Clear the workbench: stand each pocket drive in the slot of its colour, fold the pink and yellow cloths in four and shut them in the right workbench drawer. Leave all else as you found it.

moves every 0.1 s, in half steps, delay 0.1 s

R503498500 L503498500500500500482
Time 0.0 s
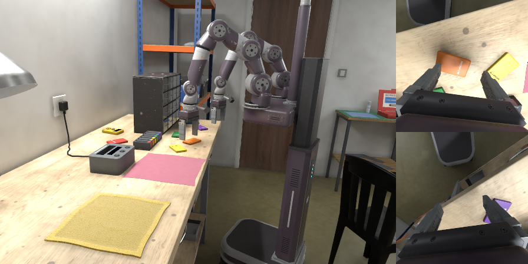C516 R533596645499600500446499416094e568479648 L493598563501600500446501416094e520476566

R510498510500498500500 L503488503499510501500
R522498520499496499500 L503472506497524503500
R537498534497494497500 L506462514495540506500
R547500546498492496500 L509460522493554507500
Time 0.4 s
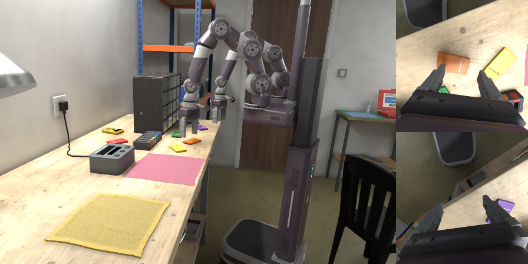C516 R535596648500600499447499415094e569478649 L492595564499600499436499423076e522474567

R550502552498490496500 L510462531495562509500
R550504552497490494500 L511468535496564507500
R549506551498490493500 L511472538495564506500
R547506549500490494500 L511476538493562507500
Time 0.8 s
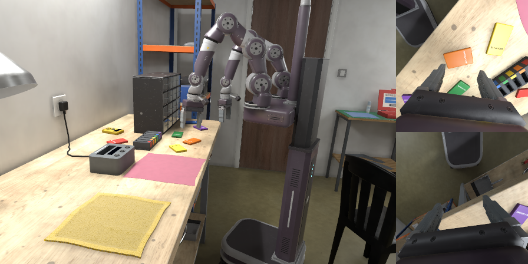C516 R546597659504600497453499411094e571476657 L494587571492600497409492460076e530468572

R541508541498490496500 L510478539495562509500
R532508530498490496500 L513482542496562507500
R519506518500494497500 L514484543495562509500
L514486543495562509500
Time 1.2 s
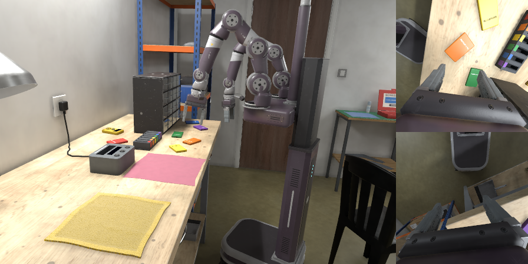C516 R553599667507600496460499408094e573477663 L496583579485599498401485506076e536464576

R504498501501500499500 L513488545495562509500
L513490545495562509500
L514490546496562510500
R500500500 L513492548496562510500
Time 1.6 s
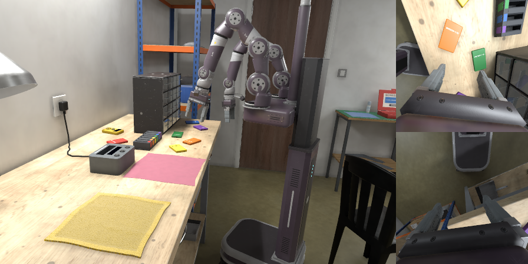C516 R553599667508600497460500408094e573477664 L498581589478598502416480551076e541462580

L515496549495562512500
L517498549495562512500
L517498549496562513500
L516498550496562513500
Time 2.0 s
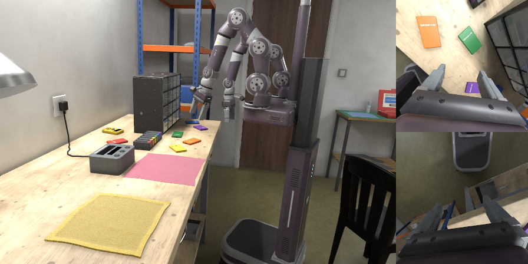C516 R553599667508600497460500408094e572477664 L501580599473596510451478584076e545461582

L516500550496562513500
L516502548495562514500
L516504548496560516500
L516506548498560517500
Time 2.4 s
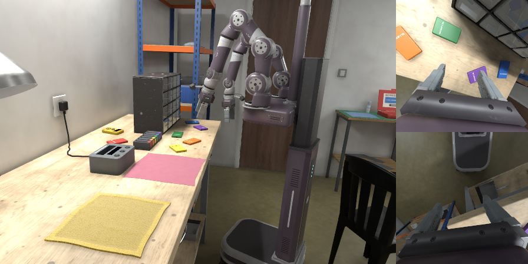C516 R553599667508600497460500408094e573477664 L504580610470593519497479598076e548463584

L516508548496560519500
L516508548496560519500e500518511
L516512548496560519500e489512517
Re500500500 L514516546496560519500e491520513
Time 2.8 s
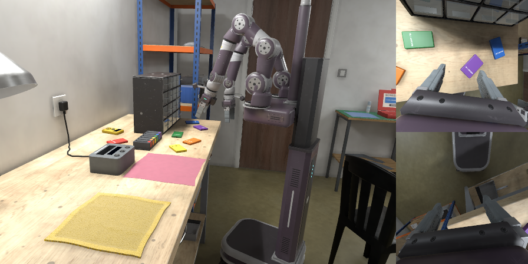C516 R553599667508600497460500408094e572477664 L507582620469590531542484589076e550467585

Re499500501 L513520542497558521500e496528510
L511520535498554523500
L511524524499546518500
L508522515501534514500
